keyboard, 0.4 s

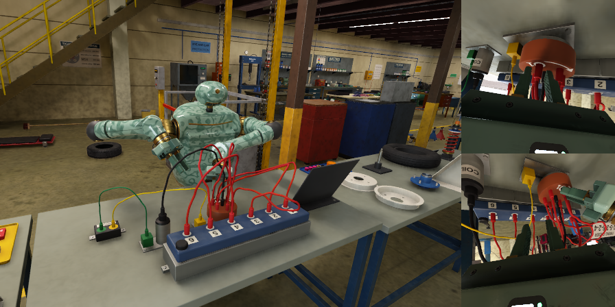R -162 393 992, 64 71 -31, 43 1 90, 28. L -23 518 1031, 0 71 -71, 100 0 0, 25. Base. Camera 627, 2 31 95, 100 -6 0

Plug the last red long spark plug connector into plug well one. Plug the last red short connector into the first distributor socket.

R> a26 r13 w7 i2 j4 L> d1 r5 w4
